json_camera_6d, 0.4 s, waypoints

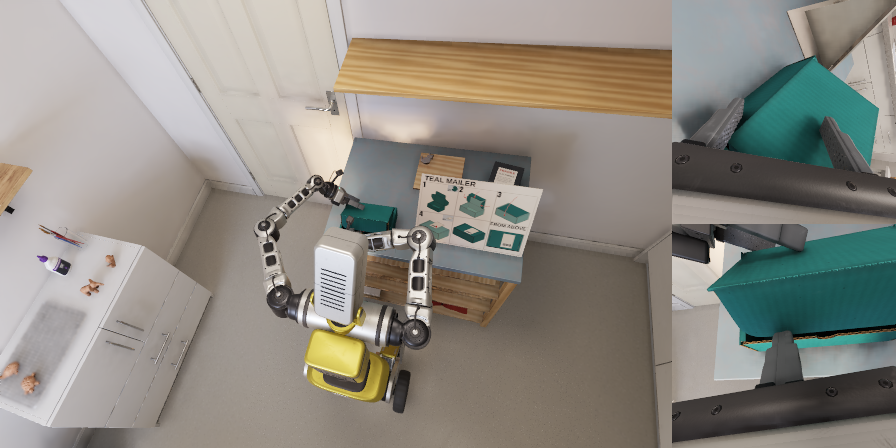R 64 29 1585, 22 -25 94, 97 5 -22, 0. L 98 -87 1646, 88 38 28, 16 33 -93, 87. Base. Camera 1506, -17 -46 -87
{"right": {"position": [0.064, 0.029, 1.585], "rotation": [-0.006, -0.967, -0.256, 0.975, 0.052, -0.218], "gripper": 0.000}, "left": {"position": [0.098, -0.087, 1.646], "rotation": [0.448, -0.865, -0.229, 0.156, 0.327, -0.932], "gripper": 0.087}, "base": [0.000, 0.000, 0.000]}

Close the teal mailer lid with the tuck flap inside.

{"right": {"position": [0.067, 0.025, 1.593], "rotation": [-0.005, -0.966, -0.258, 0.974, 0.053, -0.218], "gripper": 0.000}, "left": {"position": [0.095, -0.080, 1.650], "rotation": [0.473, -0.802, -0.365, 0.087, 0.455, -0.886], "gripper": 0.080}, "base": [0.000, 0.000, 0.000]}
